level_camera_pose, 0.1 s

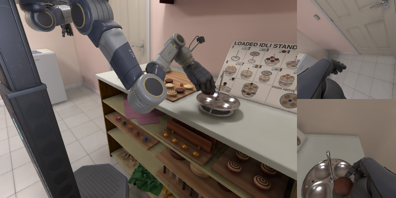R 252 254 611, 44 86 24, 37 7 -92, 27, tips 15 17 124, 15 75 125, 7 44 66, -10 42 59, -21 40 54. L -578 63 1188, 0 100 0, -1 0 -100, 96, tips 15 12 123, 21 -106 124, 4 -106 125, -13 -107 122, -28 -104 102. Base. Camera 1230, 0 44 90, 100 1 0
R563563403544586524537507408027t500500500i500500500m500500500r500500500l500500500 L355516547500600500499500400096t500500500i500500500m500500500r500500500l500500500 B500500500

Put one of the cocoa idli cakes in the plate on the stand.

R563570402544586524536507407013t500506499i501494499
